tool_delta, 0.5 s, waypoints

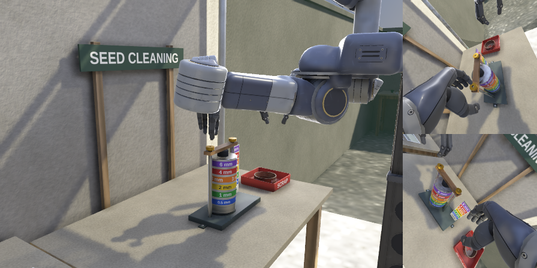R 280 228 1284, -1 100 0, -98 -1 19, 45, tips 15 17 124, 21 76 126, 4 77 125, -12 77 121, -28 79 109. L 36 232 1070, 0 100 0, -11 0 -99, 52, tips 15 -13 124, 21 -79 126, 4 -80 125, -13 -80 122, -28 -83 109. Base. Camera 561, 0 21 98, 100 0 0

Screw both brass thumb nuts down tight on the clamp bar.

R491484500501500498501t500500500i499500500m500500500r500499500l500500500 L514579498500500458501t500501500i500501500m500500500r500500500l500500500 B500500500
